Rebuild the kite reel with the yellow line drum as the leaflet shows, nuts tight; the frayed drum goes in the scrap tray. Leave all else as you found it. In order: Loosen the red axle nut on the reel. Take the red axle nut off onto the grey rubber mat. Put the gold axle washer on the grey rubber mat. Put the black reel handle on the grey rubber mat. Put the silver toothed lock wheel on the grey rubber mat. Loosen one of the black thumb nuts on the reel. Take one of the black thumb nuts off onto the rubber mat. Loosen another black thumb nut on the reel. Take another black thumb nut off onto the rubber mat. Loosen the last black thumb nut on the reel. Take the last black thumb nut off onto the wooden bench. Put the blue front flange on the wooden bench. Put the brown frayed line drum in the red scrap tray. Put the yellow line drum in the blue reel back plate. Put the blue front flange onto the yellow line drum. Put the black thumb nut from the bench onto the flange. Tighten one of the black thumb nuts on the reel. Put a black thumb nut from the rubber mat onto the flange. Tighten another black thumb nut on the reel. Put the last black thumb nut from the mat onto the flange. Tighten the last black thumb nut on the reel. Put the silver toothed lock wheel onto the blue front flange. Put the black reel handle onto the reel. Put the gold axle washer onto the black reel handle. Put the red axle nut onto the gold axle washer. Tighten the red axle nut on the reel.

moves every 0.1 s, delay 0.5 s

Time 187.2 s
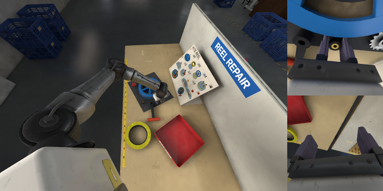C560 R599597201500600500561500421094e593559120 L532683338500600500591500541026e460599347 E552560

hold
hold
hold
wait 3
L500495500
L501486500
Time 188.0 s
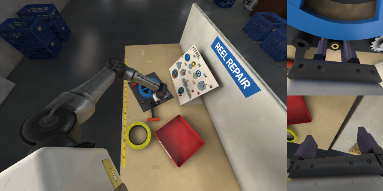C560 R599597201500600500561500421094e593559120 L531682338500600500591500541037e460599347 E552560

L500474503500502500500
L499465506500505500500
L498462516500514500500
L496466530500526500500
L495470540500535500500
L494473544500539500500
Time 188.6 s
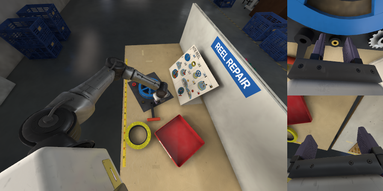C560 R599597201500600500561500421094e593559120 L532679338500600500591500541041e459597347 E552560

L493476546500541500500e492483504
L493481547500543500500e495485503
L494492545500540500500
L494509539500535500500
L496520526500525500500
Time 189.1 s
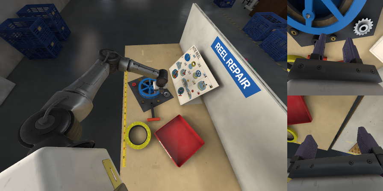C560 R599597201500600500561500421094e593559120 L530661351500600500600500501041e453588351 E552560

L498524512501512500500
L500519502501504500500
L500510499
hold
hold
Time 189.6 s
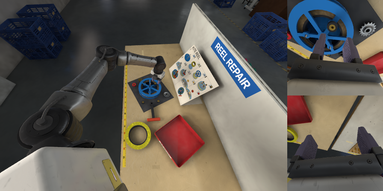C560 R599597201500600500561500421094e593559119 L526659374500600499576500436041e453585351 E552560

hold
L500508500
L500515501
L500518500
L500515500500499500500
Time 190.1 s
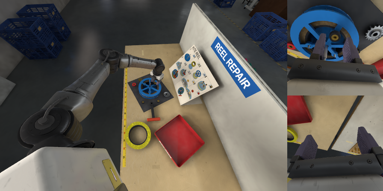C560 R599597201500600500561500421094e593559120 L526664375500600500574500433041e454587351 E552560

L500510500
hold
hold
hold
L500500500500500500460
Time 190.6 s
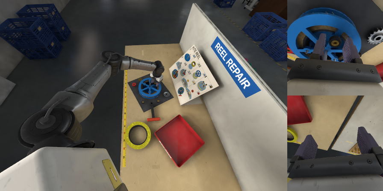C560 R599597201500600500561500421094e593559120 L526670375500600500574500433041e456591350 E552560

L500500500500500500460
L500500500500500500460
hold
L500500500500500500463
hold
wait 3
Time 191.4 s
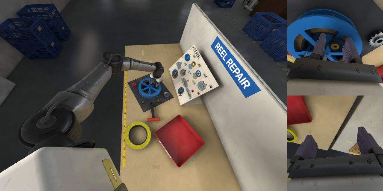C560 R599597201500600500561500421094e593559120 L526671375500600500575500434033e456591349 E552560

L500501500
L500502500500487500500
L500502500500464500500e502499500
L500502500500446500500
L500502500500440500500
L500502500500438500500e500501500
L500501500500438500500
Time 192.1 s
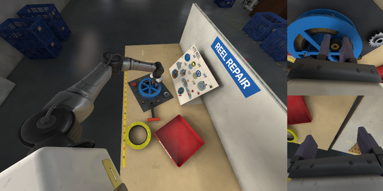C560 R599597201500600500561500421094e593559120 L526671375500600500576500435025e456591349 E552560

L500500500500438500500
L500500500500439500500
L500500500500439500500e501499500
L501500500500439500500
L501500500500439500500
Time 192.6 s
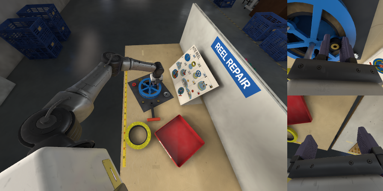C560 R599597201500600500561500421094e593560120 L526671375500600500593500536025e456591350 E552560

L501500500500439500500
L501500501500439500500e501500500
L501500501500439500500
L501500501500439500500
L501500501500439500500
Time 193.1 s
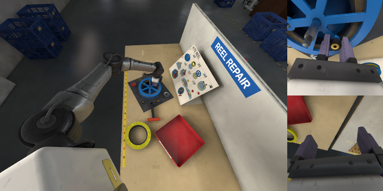C560 R599597201500600500561500421094e593559120 L526671375500600500510500599025e456592349 E552560

L501500501500439500500e501499500
L500500501500439500500
L500500501500439500500
L500500501500439500500
L500500501501439500500
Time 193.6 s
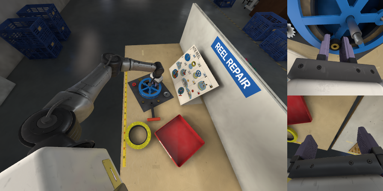C560 R599597201500600500561500421094e593559120 L526671375500600500416500554025e456593349 E552560

L500500501501439500500e500500500
L500500501500439500500
L500500501500439500500
L499500501500452500500
L499500501500476500500
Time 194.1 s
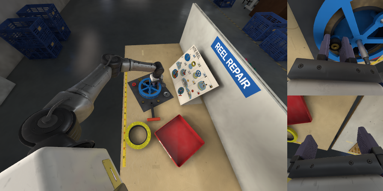C560 R599597201500600500561500421094e593559120 L526671375500600500413500450025e455594349 E552560

hold
hold
L499500501500500500511
hold
hold
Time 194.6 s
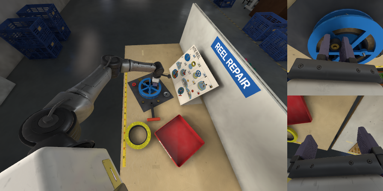C560 R599597200500600500561500421094e593559120 L526671375500600500482500402025e455595349 E552560

hold
hold
L501500499
L501500499500504500500
L500500499500525500500e502496501
L500500500500547500500
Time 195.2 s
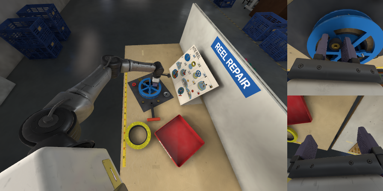C560 R599597201500600500561500421094e593559120 L526671376500600500483500401036e455595349 E552560

L500499500500559500500
L500500500500561500500
L500500500500562500500e501497501
L500500501500562500500
L501499500500562500500
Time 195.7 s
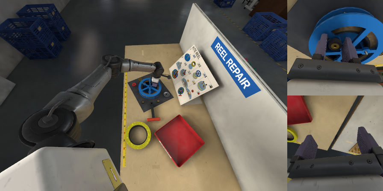C560 R599597201500600500561500421094e593559120 L526671375500600500451500413036e455594349 E552560

L500500500500561500500e500498500
L500501500500561500500
L500500500500562500500
L500500500500562500500e501497501
L500500500500562500500
